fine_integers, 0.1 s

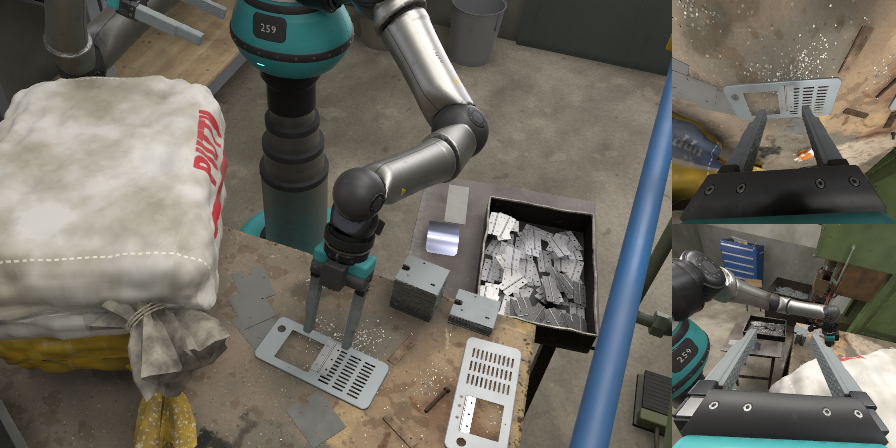R 280 1 369, -11 94 -31, 99 14 7, 80. L 514 297 56, 35 -4 -94, 8 100 -1, 52. Camera 1037 506 859, -65 -25 -71, -38 93 2
27958,127,36938,-12906,-15618,-10157,8000,51373,29701,5562,1064,27842,-317,5165

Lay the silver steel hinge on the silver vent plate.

27931,124,36945,-12909,-15621,-10161,8000,48341,29496,8687,1074,27940,-269,8000
